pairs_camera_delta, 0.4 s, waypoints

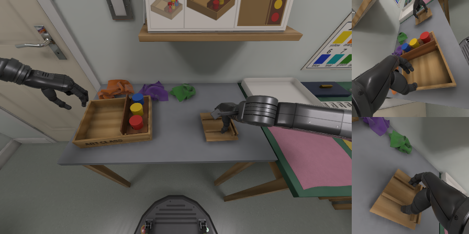R 192 24 530, 0 61 79, -6 -79 61, 69, tips 15 4 125, 24 88 125, 6 88 125, -10 42 56, -22 42 51. L -374 -47 454, 0 62 79, -91 33 -26, 35, tips 15 -22 124, 24 -71 125, 6 -72 125, -10 -40 66, -22 -39 59. Base. Head 0 42. Camera 471, 0 -62 -79

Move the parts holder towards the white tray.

R: position x=+75 y=-106 z=+78 rotation rx=-0.3 ry=+1.0 rz=+1.0 grip=-15 thumb thumb_x=+1 thumb_y=+22 thumb_z=-1 index index_x=-1 index_y=-12 index_z=+0 middle middle_x=+0 middle_y=-11 middle_z=-1 ring ring_x=+0 ring_y=+0 ring_z=+0 little little_x=+0 little_y=+0 little_z=+0 | L: position x=+0 y=+0 z=+0 grip=+1 thumb thumb_x=+0 thumb_y=+1 thumb_z=+0 ring ring_x=+0 ring_y=+0 ring_z=+0 little little_x=+0 little_y=+0 little_z=+0 | base forward=+0 left=+0 turn_left=+0.0
